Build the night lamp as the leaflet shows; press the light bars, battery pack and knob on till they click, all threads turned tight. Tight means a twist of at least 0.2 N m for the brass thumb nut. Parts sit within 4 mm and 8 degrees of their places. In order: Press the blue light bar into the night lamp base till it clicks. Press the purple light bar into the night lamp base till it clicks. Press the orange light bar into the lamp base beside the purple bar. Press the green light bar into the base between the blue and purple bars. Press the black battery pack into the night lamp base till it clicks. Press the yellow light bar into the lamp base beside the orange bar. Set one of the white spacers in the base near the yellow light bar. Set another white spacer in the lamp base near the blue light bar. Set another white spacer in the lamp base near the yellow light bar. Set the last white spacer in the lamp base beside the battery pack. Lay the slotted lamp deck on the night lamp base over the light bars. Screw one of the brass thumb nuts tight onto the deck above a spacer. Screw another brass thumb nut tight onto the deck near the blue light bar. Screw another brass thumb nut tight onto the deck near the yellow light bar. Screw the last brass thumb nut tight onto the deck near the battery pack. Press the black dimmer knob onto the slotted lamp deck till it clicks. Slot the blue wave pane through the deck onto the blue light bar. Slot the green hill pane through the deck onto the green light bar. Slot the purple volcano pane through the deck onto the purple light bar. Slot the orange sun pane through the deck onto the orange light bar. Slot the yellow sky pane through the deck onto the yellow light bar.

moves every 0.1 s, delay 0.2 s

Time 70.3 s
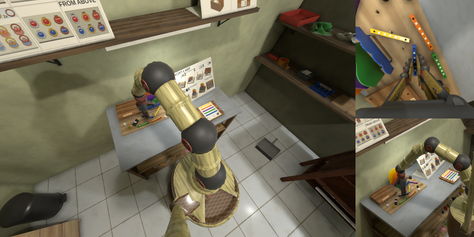C558 R437707388500600500496500400009e485565330

R501485500
R502489499
R501493500
R501496500
hold
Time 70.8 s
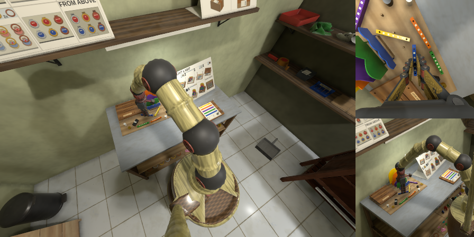C558 R436701388500600500496500400009e487561328

hold
R506489500
R513479500500501500500
R528474502500505500500
R543477502500510500500
R553482503500516500500
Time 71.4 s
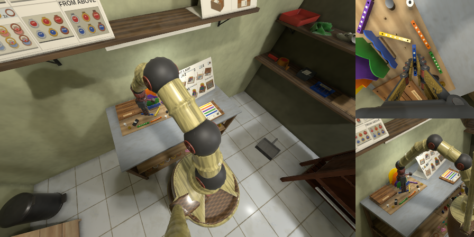C558 R439697388500600500495500400009e490558326

R556487503500522499500
R556491504499529499500
R555493504499533499500
R554494504500536499500
R554496503500537499500
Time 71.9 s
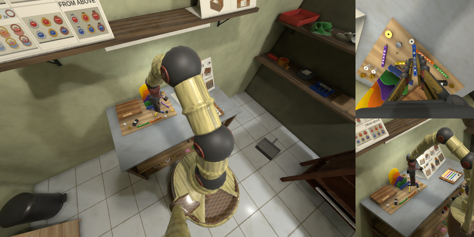C558 R465689390499600500461500408009e504549322

R555497503500537499500
R555497503500537499500
R554498503500537499500
R554498503500537499500
R554499503500537499500
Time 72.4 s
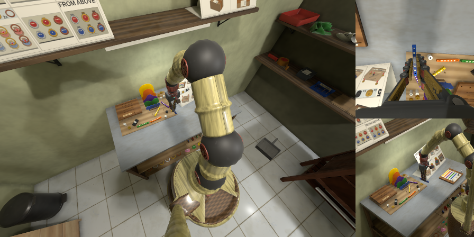C558 R494687392499600500412500453009e518544320

R554500503500537499500
R553500503500536499500
R553501503500536499500
R554501503500537499500
R554502503500537499500
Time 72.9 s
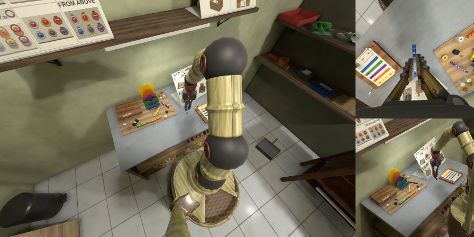C558 R522687394499600500402499520009e530543320

R555504503500534499500
R556506503500531499500
R556509503500525499500
R554512503500519499500
R544515502500512499500
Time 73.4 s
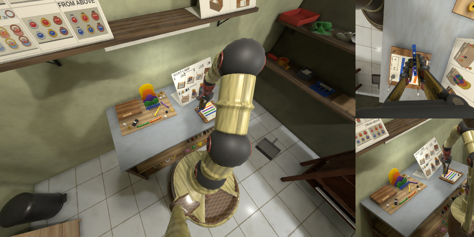C558 R551689396499600500434500575009e542545323

R531516501501506499500
R517516500501502498500
R507513499
R501510499
R500506500
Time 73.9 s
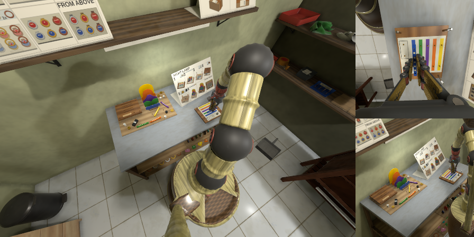C558 R571699397500600500451500587009e552552329

hold
hold
hold
hold
hold
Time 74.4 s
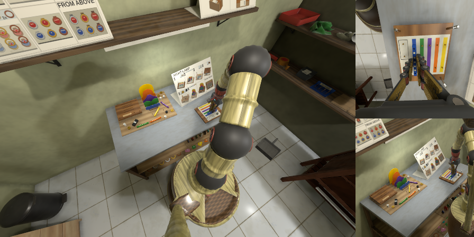C558 R572701397500600500451500587009e552553330

hold
R498499498
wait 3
R499500499
R499502499
R499502499
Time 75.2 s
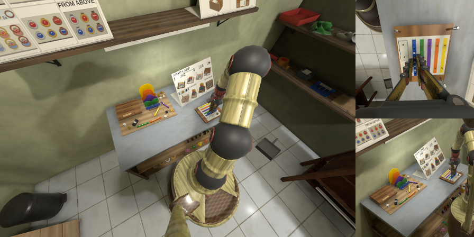C558 R572701397500600500451500587009e552553330

R500501499
R500501499
R500502499
R499502499
R499502499
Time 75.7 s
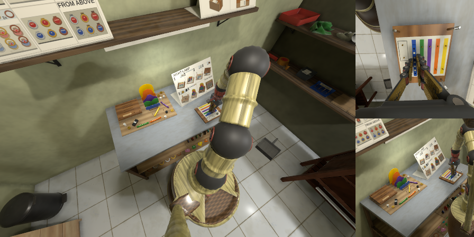C558 R571703397500600500451500587009e552554331

R499503499
R500504499
hold
hold
R499505499
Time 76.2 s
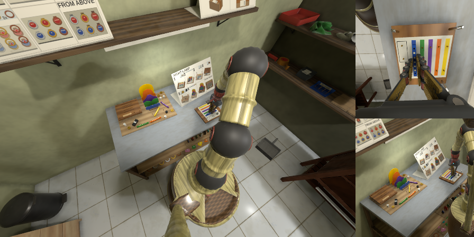C558 R571705398500600500451500587009e553555333

R499508499
R499512499
R499516499
hold
R499514499
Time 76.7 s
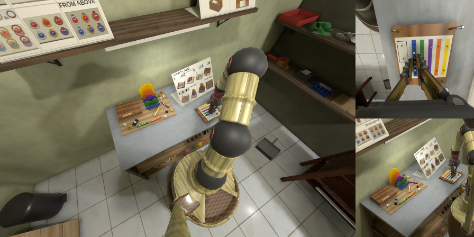C558 R572706399500600500451500587009e553556336

R499505499
R499496499
R499494499
hold
hold
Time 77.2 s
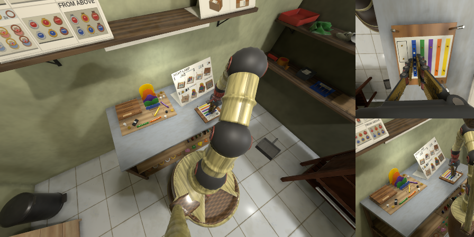C558 R571706397500600500451500587009e552555333

R499494499500500501510
R499494499500500501504
hold
hold
R500494499500500500500
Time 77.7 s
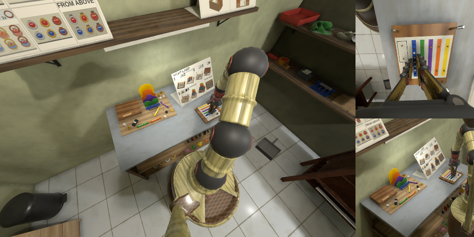C558 R571705397500600500451500587010e552555332

R500486499
R492477501500498500508
R479471503500496500500
R464472507500490500500
R451478510500481500500
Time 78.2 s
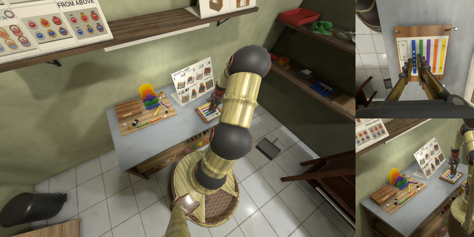C558 R569698398500600500449500586013e549550328

R444485512500473500500
R444490512500466500500
R445494511499463501500
R445496511499462501500
R445496512500461501500
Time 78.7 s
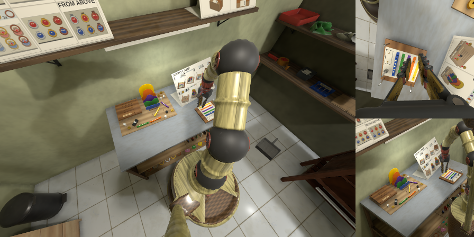C558 R542689404501600500416501554021e536548328

R445497512501461501500
R445499511500461501500
R445500511500461501500
R445500512501462501500
R445501512501462501500
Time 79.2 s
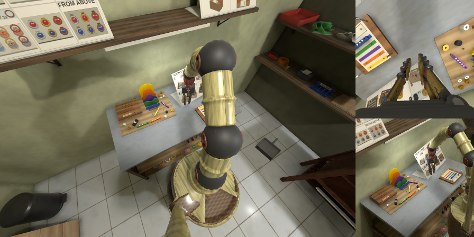C558 R516688410501600500400501492021e526550331

R444503511500465500500
R443505512500470501500
R447507512500478501500
R456510510501487501500
R470511506501494501500
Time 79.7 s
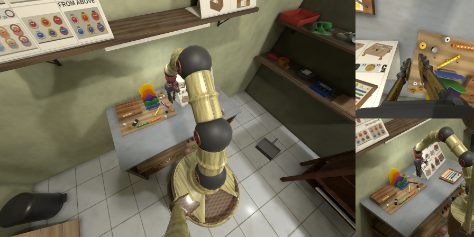C558 R486690417501600500427500432021e512557337

R485512503
R495511501
R500508500500500501500
R501504500
hold
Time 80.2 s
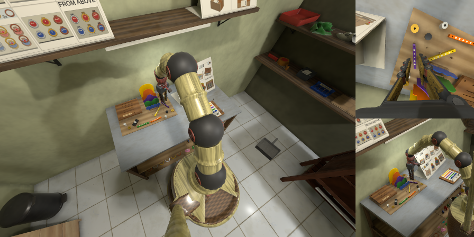C558 R471697420501600500436500423021e504565342

hold
hold
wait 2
R502499499
hold
R502498499
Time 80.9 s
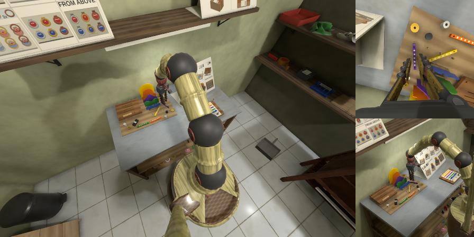C558 R471698421500600500436500423021e504565343

hold
hold
hold
R502507499
R503516499500501500500
R502519499
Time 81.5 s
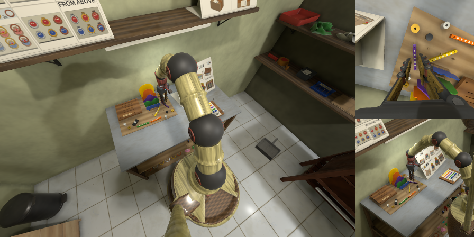C558 R472699421500600500436500423021e504565343

R501516500
R501511499
R501508498
hold
hold
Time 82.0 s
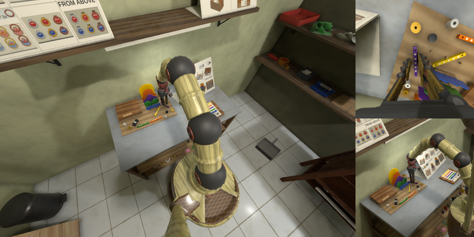C558 R472708420500600500435500424021e503570346

hold
R501498500500500500479
hold
hold
hold
R500498499
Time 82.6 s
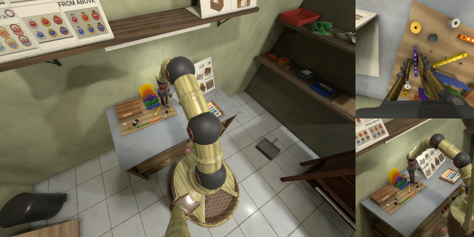C558 R472708420500600500435500424021e503570346

hold
hold
hold
hold
hold
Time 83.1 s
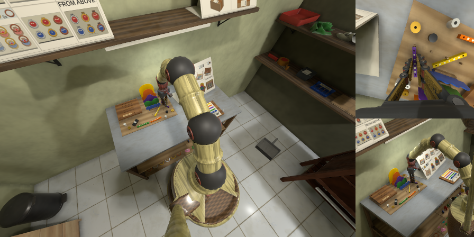C558 R472708420500600500435500424009e503570346

R501496499
R501493499
R501488499
R501485499
R501484499
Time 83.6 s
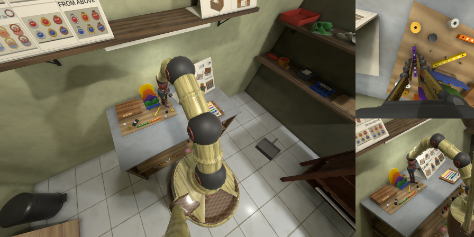C558 R472707420500600500435500424009e503570346

R501487499
R500491499
hold
hold
hold
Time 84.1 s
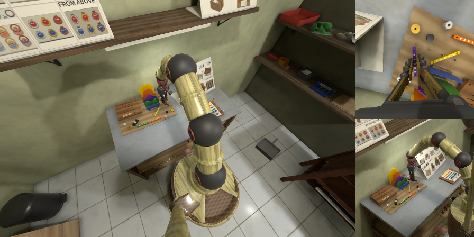C558 R472701420500600500435500424009e504566344

R508492495
R518487489501502500500
R531486481501507501500
R541490474500512500500
R546493472499521500500
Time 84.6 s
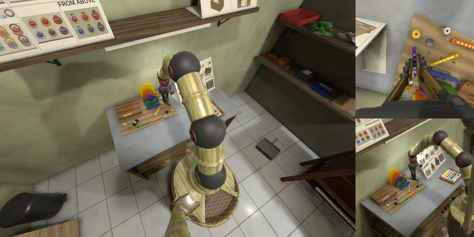C558 R479697416500600501432500427009e509560339

R547496471499528500500
R547498471499533499500
R547498471499535499500
R546498472499536499500
R547499472499537500500
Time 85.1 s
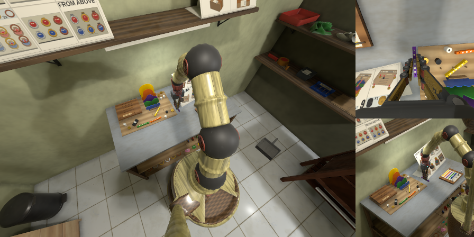C558 R504696401500600501404500471009e521551329

R548499475499537500500
R550498480499536499500
R552498487500536499500
R553499494500536499500
R552499505499536499500
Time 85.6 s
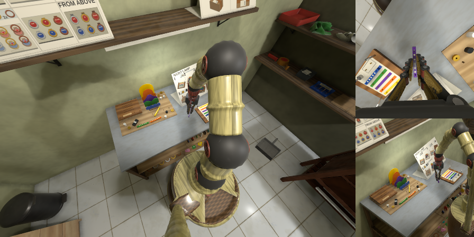C558 R527696390499600500405499532009e530546323

R550499516499534499500
R547499527500529499500
R544500533500524499500
R536502531500515498500
R527504524501507498500
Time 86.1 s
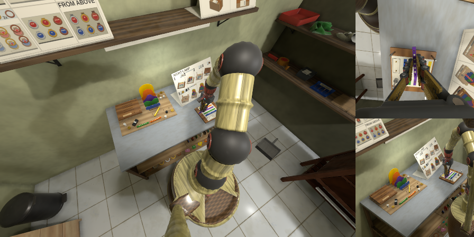C558 R556696400499600499445500583009e545550329

R516506515501503499500
R508508507
R503507502
R500505500
hold
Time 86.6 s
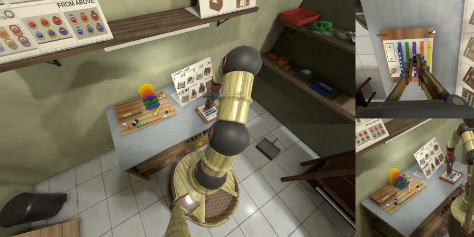C558 R565700407500600499451501587009e549555335

hold
R500498499
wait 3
R499498499
R498498499
Re499498504
hold
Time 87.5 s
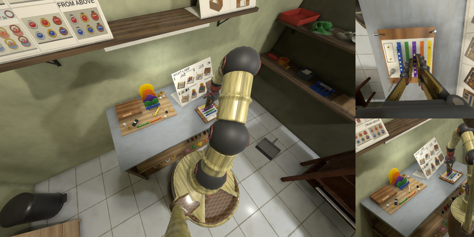C558 R564701407500600499451500587009e549556336

hold
R500501498
R500502498
R500502498
R500501499
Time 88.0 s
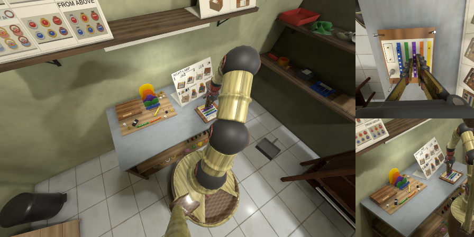C558 R564702407500600499451500587009e549557337

R500501499
R500501499
R500502499
R499502498
R499503498
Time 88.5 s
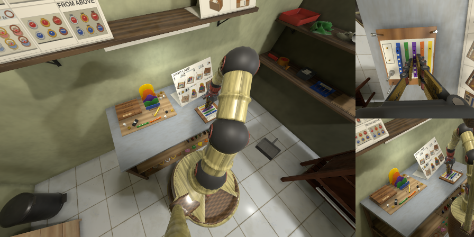C558 R564704407500600499451500587009e549557337

R500503498
R500502499
hold
hold
R499505499
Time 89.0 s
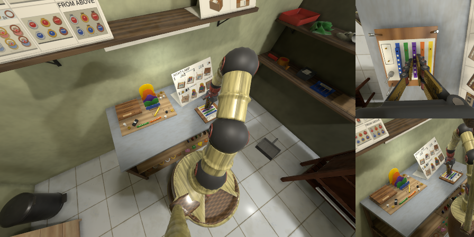C558 R565705407500600499451500587009e550558338

R499509499
R499514498
R499517498
R499517498
R499515498
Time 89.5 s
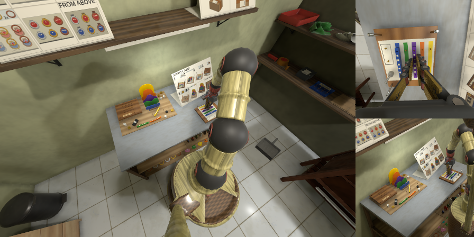C558 R565706408500600500451500587009e550559340

R500506498
R499496498
R499494498
hold
hold
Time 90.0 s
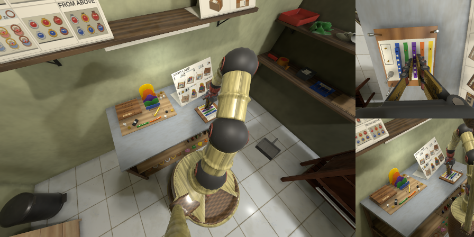C558 R564705407500600499451500587009e549558339

R499494498501499500510
R499494498501499500504
R499494498500500500500
R500494499
hold
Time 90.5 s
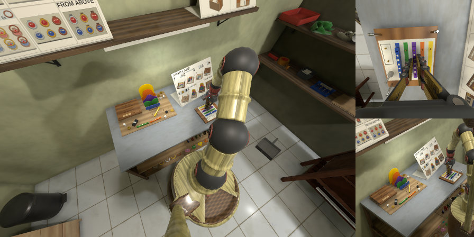C558 R564706406500600500450500587009e549558337

hold
R500495499
R499487499
R494477498500500500508
R486469495
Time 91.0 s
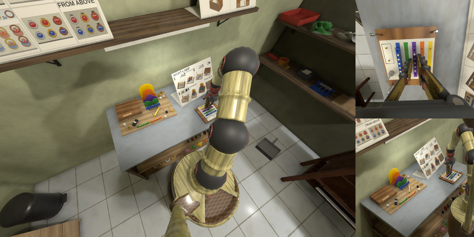C558 R564704407500600500451500587013e549557337

R473468493
R457475489
R446484487
R442491486
R442495486500499501500
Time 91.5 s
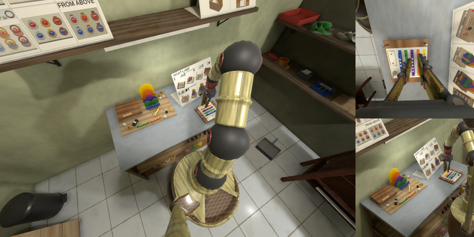C558 R550690404501600500451500587021e539548327

R443498485
R443499485
R442499486
R441499486
R441499485
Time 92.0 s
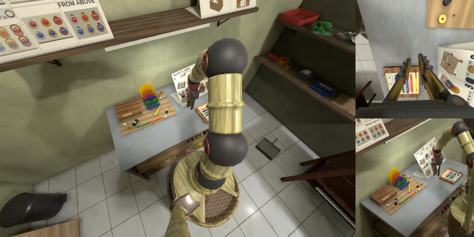C558 R519688397501600500450500587021e526545322

R442499485500499501500
R442499485
R442500485
R442500486
R443502486499499502500
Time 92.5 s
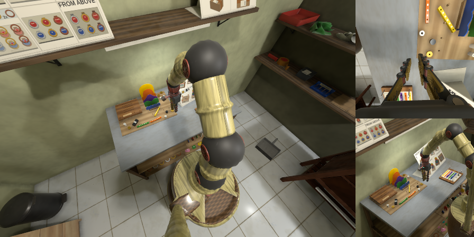C558 R491688390501600501449500586021e516545319

R443504487
R450509488
R462512491500500501500
R477515494
R490514498
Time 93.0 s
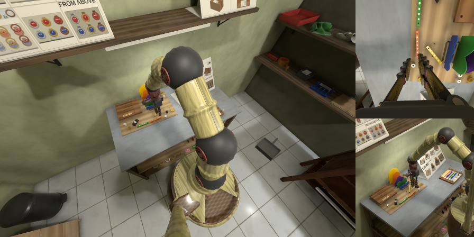C558 R459691382501600500448501586021e500550320

R498511500
R501508500
R501505499
hold
hold
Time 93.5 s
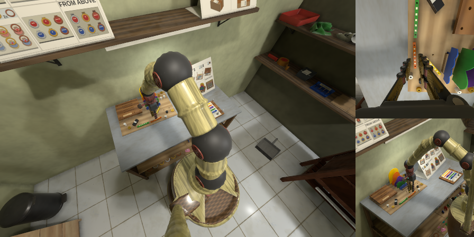C558 R455698381501600500448500586021e497553322

hold
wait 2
R502498500
R503498501
hold
hold
